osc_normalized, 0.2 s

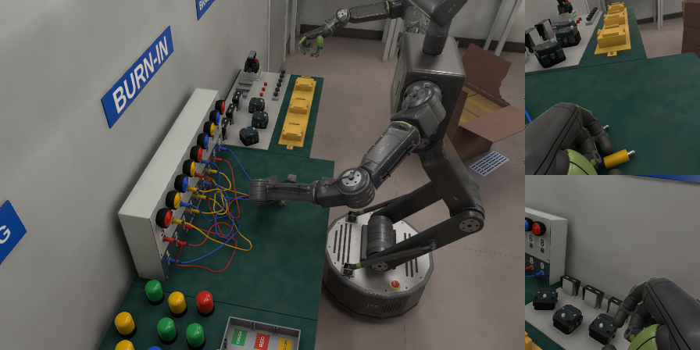R 440 -329 237, 13 55 -82, 92 24 31, 10, tips 18 29 106, 18 65 108, 7 43 74, -10 41 66, -21 39 59. L 426 286 -1, -39 -21 -90, -35 93 -7, 9, tips 17 -30 106, 18 -65 108, 7 -43 75, -10 -40 66, -21 -39 59. Base. Camera 283 1298 1030, 15 -72 -67, -98 -21 1

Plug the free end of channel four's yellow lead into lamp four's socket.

[0.000, 0.000, 0.000, 0.000, 0.000, 0.000, 0.79, 0.000, 0.000, 0.000, 0.000, 0.000, 0.000, 0.000, 0.000, 0.000, 0.000, 0.000, 0.000, 0.000, 0.000, 0.000, 0.000, -0.003, -0.014, 0.000, 0.000, 0.000, 0.81, 0.000, 0.000, 0.000, 0.000, 0.000, 0.000, 0.000, 0.000, 0.000, 0.000, 0.000, 0.000, 0.000, 0.000, 0.000, 0.000, 0.000, 0.000]
